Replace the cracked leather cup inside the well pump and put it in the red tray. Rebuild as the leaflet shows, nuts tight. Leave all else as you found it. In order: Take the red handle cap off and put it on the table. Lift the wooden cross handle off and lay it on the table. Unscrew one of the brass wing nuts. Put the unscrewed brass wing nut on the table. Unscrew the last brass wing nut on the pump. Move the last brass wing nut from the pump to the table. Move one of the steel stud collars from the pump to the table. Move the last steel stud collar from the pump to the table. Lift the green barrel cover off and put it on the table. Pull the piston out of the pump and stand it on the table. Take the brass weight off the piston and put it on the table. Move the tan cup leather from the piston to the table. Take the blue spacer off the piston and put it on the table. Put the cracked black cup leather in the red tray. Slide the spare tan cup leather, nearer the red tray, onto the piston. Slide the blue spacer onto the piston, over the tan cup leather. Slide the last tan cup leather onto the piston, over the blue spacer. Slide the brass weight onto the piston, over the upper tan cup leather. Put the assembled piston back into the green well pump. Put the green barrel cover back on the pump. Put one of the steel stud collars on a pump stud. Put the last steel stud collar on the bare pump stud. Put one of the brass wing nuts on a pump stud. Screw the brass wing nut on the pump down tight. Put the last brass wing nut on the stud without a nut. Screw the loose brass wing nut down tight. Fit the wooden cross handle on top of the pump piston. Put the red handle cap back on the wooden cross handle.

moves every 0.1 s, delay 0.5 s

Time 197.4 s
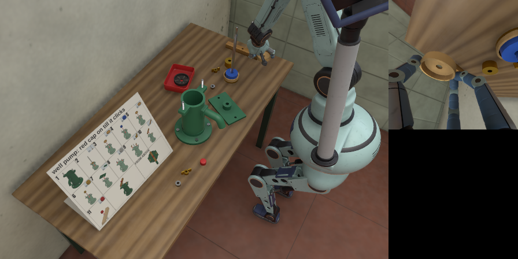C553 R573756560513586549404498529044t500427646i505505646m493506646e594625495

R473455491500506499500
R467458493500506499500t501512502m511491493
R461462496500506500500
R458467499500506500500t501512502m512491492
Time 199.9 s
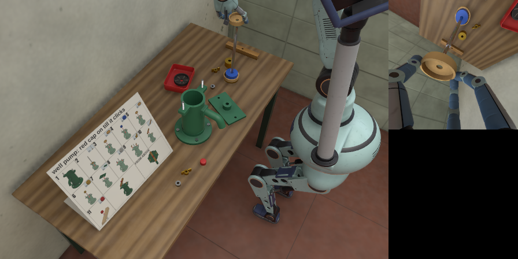C553 R538707552524587543415498552044t500428646i505506647m493507647e593622486

R500508500t502511502m512492492
Rt502511502
Rt502511502m513493492
Rt502511502
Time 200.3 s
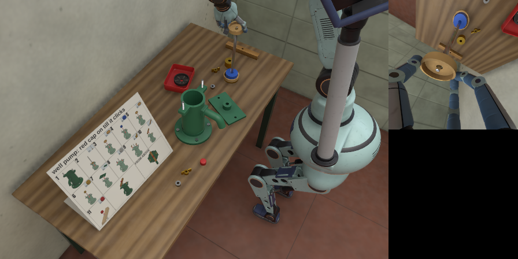C553 R538718552524588542415498552044t500428646i505507647m493507647e591624488

R500500500t502511502i489492493m511491492
R500500499t502511502
R501501499t502511502i489493493
R500503499t502511502m512491492
R500504500t502511502i488492492m512492492
R500505500t502511502
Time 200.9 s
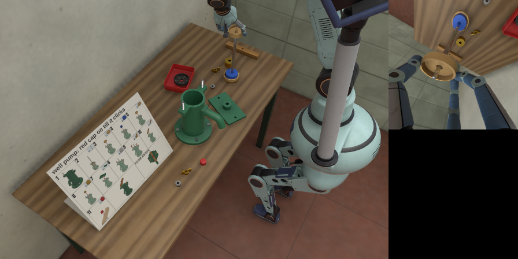C553 R538720552523588542415498552044t500428646i505507647m493507647e590624488

R500505500t502511502i489493493m513493492
Rt502511502
Rt502511502m512491492
Rt501513502i489490491
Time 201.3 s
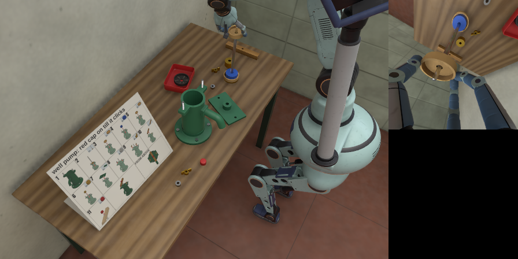C553 R538721552523588542415498552044t500428646i504507647m493507646e590624488

Rt501513502i489490492
R500502500t501513502m510491493
R500511500t501513502
R500523500t501513502i489491492
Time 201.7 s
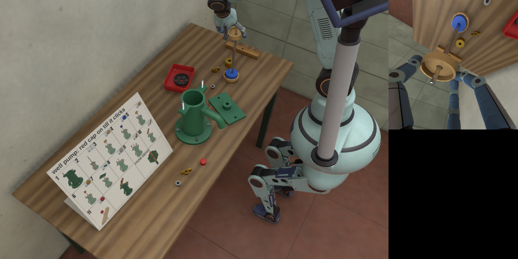C553 R538722552523588542415498552044t500428646i504507647m493507646e589625489

R500534500t501513502
R500541499t501513502
R500543499t501513502m511492493
R500543500t501512502
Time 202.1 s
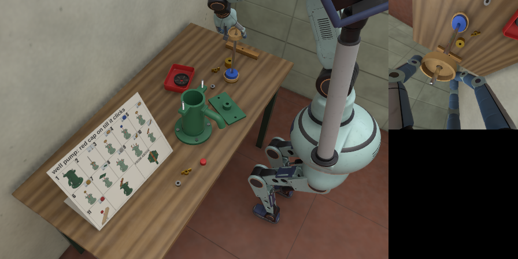C553 R538724552523588542415498552043t500428646i504506646m492506646e588625489

R500544500t501512502
R500544499t501512502
R501544499t501512502
R501543500t501512502
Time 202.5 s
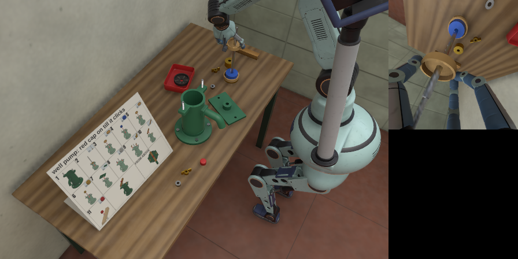C553 R538741552524588542415498552043t500428646i504506646m492507647e581630493

R501539500t501512502
R500533499t501512502
R500523499t501512502
R500514500t501512502
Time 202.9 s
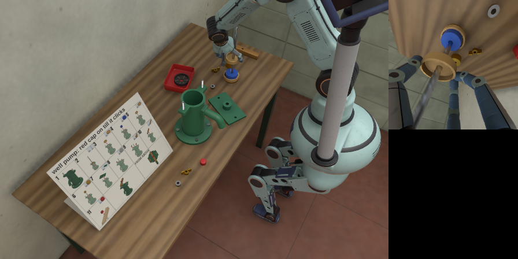C553 R538761552524588542415498552043t500428646i504506646m492507647e571639499

R500506500t501512502
Rt501512502
Rt501512502i490491493
Rt501512502
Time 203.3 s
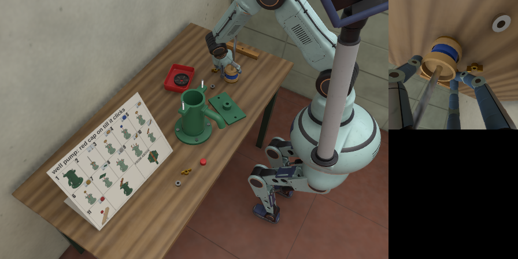C553 R538775552524588542415498552043t500428646i504506646m492507646e564647503

Rt500501501i503502500m497502500
Rt500497500
Rt500492498
Rt500491497i504500500m497501500
Rt500491497i504500500m496500500
Rt500496499i503501500m497501500
